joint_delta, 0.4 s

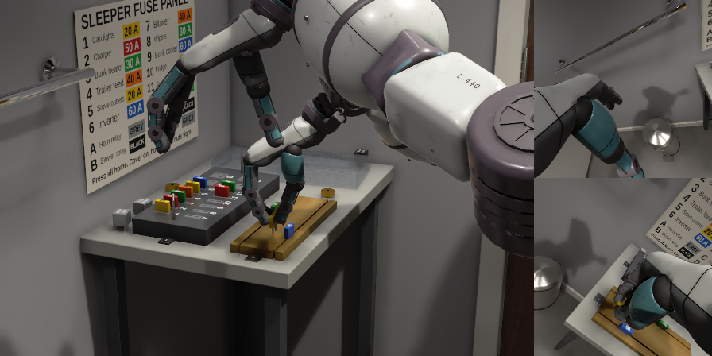R joints 15 24 -12 115 5 -86 34, 608 -266 891, 0 0 -100, 96 -28 1, 2, tips 22 47 153, 34 70 154, 9 69 155. L joints 68 28 -61 109 34 -95 63, 681 5 1100, 0 0 -100, -100 0 0, 119, tips 21 13 152, 30 -130 154, 6 -130 154. Torso joints 568. Base. Camera 625 1117 1408, 0 -95 -31, -100 1 -1

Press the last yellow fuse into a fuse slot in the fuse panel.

R521580523465690586334498t503525490i498489496m499487494
